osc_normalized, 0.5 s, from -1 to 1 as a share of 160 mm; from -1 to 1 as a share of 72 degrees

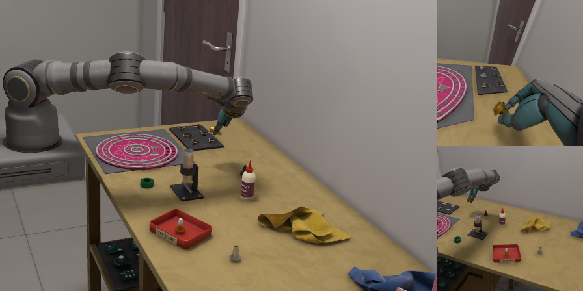R 580 -17 927, -31 29 -91, 69 73 0, 3, tips 13 29 105, 14 51 106, 6 38 55. Base. Camera -148 -1574 1618, 39 83 -39, 91 -40 7

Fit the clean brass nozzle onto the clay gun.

[0.007, -0.002, -0.004, 0.000, 0.002, 0.000, 1.00, 0.000, 0.000, 0.000, 0.000, 0.000, 0.000, 0.000, 0.000, 0.000, -0.152, 0.045, 0.000]
